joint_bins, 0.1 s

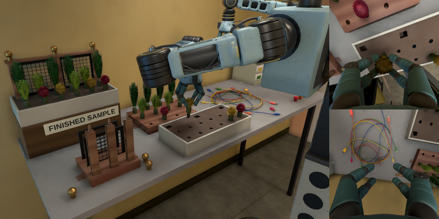R joints 100 60 -89 99 97 -99 -50, 483 -289 302, 0 0 -100, 0 100 0, 39, tips 19 -28 131, 19 27 131, -19 27 131, -19 -27 131. L joints 70 45 -81 122 -105 93 -44, 382 124 163, 1 1 -100, -49 -87 -1, 20, tips 18 17 131, 19 -19 131, -19 -19 130, -19 18 130. Torso joints 756. Base. Camera -190 871 552, 63 -66 -41, -73 -69 0

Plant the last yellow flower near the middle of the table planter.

128 128 128 128 128 128 128 90 128 128 128 128 128 128 128 128 128 128 128 128 126 124 125 139 124 129 134 11 128 128 128 128 128 128 128 128 128 128 128 128 128 128 128 128
